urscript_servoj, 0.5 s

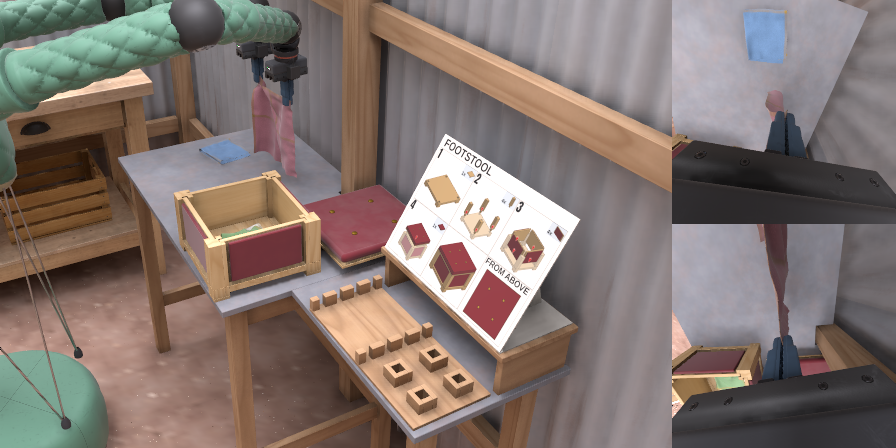R joints 113 30 -124 86 -68 71 129, 895 -167 280, 0 -1 -100, 99 14 0, 2. L joints 87 24 -83 81 -94 95 -32, 897 33 280, 1 0 -100, 100 2 1, 2. Torso joints 724. Base. Camera 44 -1941 1103, 42 74 -53, 87 -49 1
servoj([1.9744, 0.5215, -2.1579, 1.4955, -1.1894, 1.2396, 2.2429]) # right
rq_move(251) # right
servoj([1.5250, 0.4210, -1.4523, 1.4211, -1.6428, 1.6543, -0.5547]) # left
rq_move(251) # left
set_torso([0.724])
set_base([0.000, 0.000, 0.0000])

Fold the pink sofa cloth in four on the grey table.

servoj([1.9739, 0.5221, -2.1572, 1.4956, -1.1889, 1.2390, 2.2416]) # right
rq_move(254) # right
servoj([1.5253, 0.4209, -1.4522, 1.4210, -1.6426, 1.6546, -0.5561]) # left
rq_move(255) # left
set_base([0.000, 0.000, -0.0002])
